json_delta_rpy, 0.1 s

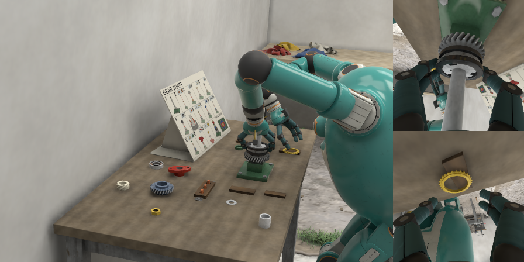R 285 -245 53, -57 9 -82, -28 -96 9, 79, tips 0 -49 145, 12 47 146, -12 47 146. L 381 1 104, -1 -57 -82, 99 11 -9, 74, tips 0 48 146, 12 -43 147, -12 -43 147. Camera 60 1807 766, 28 -91 -32, -95 -30 3

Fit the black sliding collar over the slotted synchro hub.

{"right": {"grip": 0.63}, "left": {"grip": 0.90, "thumb": {"thumb_x": 0.0, "thumb_y": 11.4, "thumb_z": -1.7}, "index": {"index_x": 0.0, "index_y": -15.5, "index_z": -1.8}, "middle": {"middle_x": 0.0, "middle_y": -15.6, "middle_z": -0.8}}}
